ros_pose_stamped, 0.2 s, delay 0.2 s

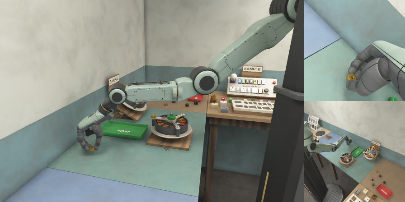R 125 772 44, 0 0 -100, 18 98 0, 16, tips 20 36 149, 30 72 150, 8 70 150, -14 51 68. Base. Camera -690 608 512, 94 -11 -32, -12 -99 0
pose: {position: {x: 0.1254, y: 0.7715, z: 0.0444}, orientation: {x: 0.090, y: 0.996, z: 0.002, w: 0.002}}
gripper: {position: 0.0156}
thumb: {thumb_x: 0.0196, thumb_y: 0.0362, thumb_z: 0.1489}
index: {index_x: 0.0304, index_y: 0.0719, index_z: 0.1500}
middle: {middle_x: 0.0082, middle_y: 0.0699, middle_z: 0.1500}
ring: {ring_x: -0.0136, ring_y: 0.0507, ring_z: 0.0678}
base: {forward: 0.0000, left: 0.0000, turn_left: 0.000}

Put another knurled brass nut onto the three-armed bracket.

pose: {position: {x: 0.1258, y: 0.7710, z: 0.0817}, orientation: {x: 0.090, y: 0.996, z: 0.002, w: 0.002}}
gripper: {position: 0.0009}
thumb: {thumb_x: 0.0186, thumb_y: 0.0462, thumb_z: 0.1459}
index: {index_x: 0.0300, index_y: 0.0682, index_z: 0.1482}
middle: {middle_x: 0.0083, middle_y: 0.0648, middle_z: 0.1476}
ring: {ring_x: -0.0137, ring_y: 0.0517, ring_z: 0.0668}
base: {forward: -0.0001, left: 0.0000, turn_left: 0.000}
